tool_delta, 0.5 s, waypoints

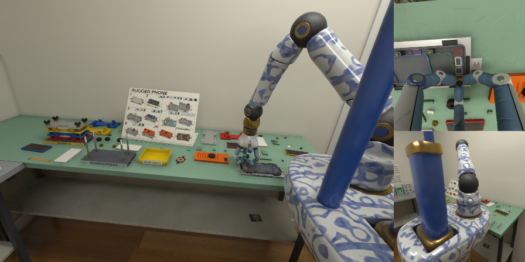R 246 481 772, 0 100 2, -78 -1 62, 14, tips 0 -15 132, 14 7 133, -13 7 132. Base. Camera 504, 2 40 92, 100 -5 0

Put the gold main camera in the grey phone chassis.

R501500506501501500486t500502499i497499498m503499498 B500500500
